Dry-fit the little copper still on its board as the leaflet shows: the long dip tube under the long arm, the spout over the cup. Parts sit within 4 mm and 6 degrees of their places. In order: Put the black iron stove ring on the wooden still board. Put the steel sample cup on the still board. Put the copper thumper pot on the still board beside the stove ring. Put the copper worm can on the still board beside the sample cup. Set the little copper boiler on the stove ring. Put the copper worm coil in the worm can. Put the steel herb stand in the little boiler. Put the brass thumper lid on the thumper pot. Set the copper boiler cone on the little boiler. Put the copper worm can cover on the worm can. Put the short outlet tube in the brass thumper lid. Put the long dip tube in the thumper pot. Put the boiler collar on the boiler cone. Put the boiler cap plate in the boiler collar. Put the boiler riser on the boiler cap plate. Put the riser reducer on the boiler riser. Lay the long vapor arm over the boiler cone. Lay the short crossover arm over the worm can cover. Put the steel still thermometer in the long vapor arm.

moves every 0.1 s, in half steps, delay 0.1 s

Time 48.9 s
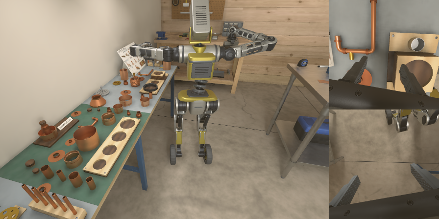C535 R637616612500600500400500500110e689577565 L455653668506599513591500459081e436593589

L399482483513488494510
L398484481515486496500
L400484480515486496507
L400488480515488496500
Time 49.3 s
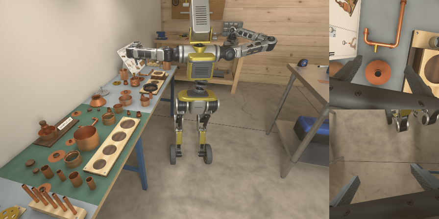C535 R637616612500600500400500500110e689577565 L433649664508597525595500469098e433593577

L400490480513488497500
L400496480513490497500
L400500480513490497500
L403508481510490497500
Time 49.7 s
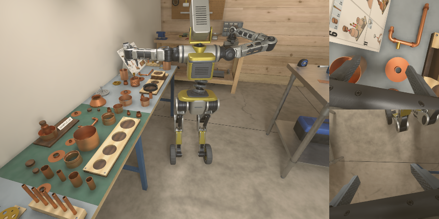C535 R637616612500600500400500500110e689577565 L413647660509594534597500476098e432593573

L409518483509492498500
L432524488506494501500e503502520
L457522494e503500520
L479514499503498500500
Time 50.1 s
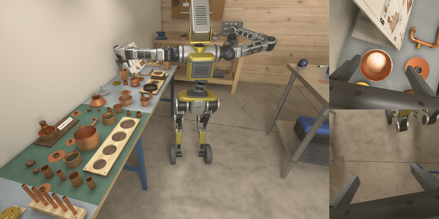C535 R637616612500600500400500500110e689577565 L394651656508591541598500482098e432594576

hold
L499500498
hold
L500504500
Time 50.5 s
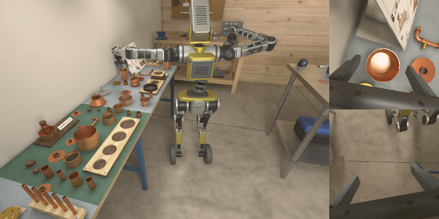C535 R637616612500600500400500500110e689577565 L391653656507591542598500483098e433594577

L501526502
L501550502498500501500
L501554502
L503544500
